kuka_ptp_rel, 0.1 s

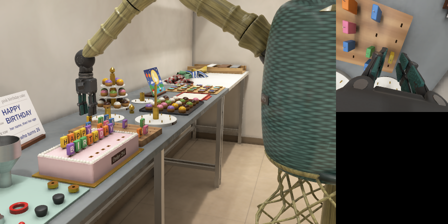R joints 128 21 -11 80 -5 -46 96, 820 -543 91, 0 0 -100, 90 -44 0, 34. Torso joints 654. Base. Camera 542 973 447, -5 -97 -23, -100 6 0

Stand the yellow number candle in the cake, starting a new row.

PTP_REL {A1 -0.71, A2 0.10, A3 0.12, A4 -0.13, A5 0.14, A6 0.57, A7 -0.12}
